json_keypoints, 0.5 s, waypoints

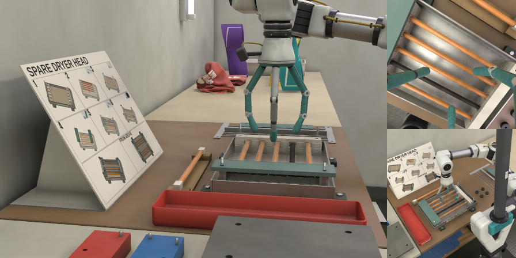R 450 30 80, 0 0 -100, 3 -100 0, 90, tips 0 -52 200, 44 26 199, -44 26 199. Camera 368 1149 325, 22 -95 -21, -97 -23 0
{"arm": {"points": [449.4, 30.2, 200.3, 447.6, 84.5, 80.1, 451.4, -25.1, 80.6], "thumb": [0.0, -51.6, 199.5], "index": [44.1, 26.1, 199.2], "middle": [-43.8, 25.9, 199.1]}}

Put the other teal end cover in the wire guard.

{"arm": {"points": [439.0, 180.9, 208.2, 437.5, 236.5, 88.4, 441.4, 126.2, 88.0], "thumb": [0.0, -51.4, 199.5], "index": [44.4, 26.2, 199.2], "middle": [-44.3, 26.2, 199.1]}}
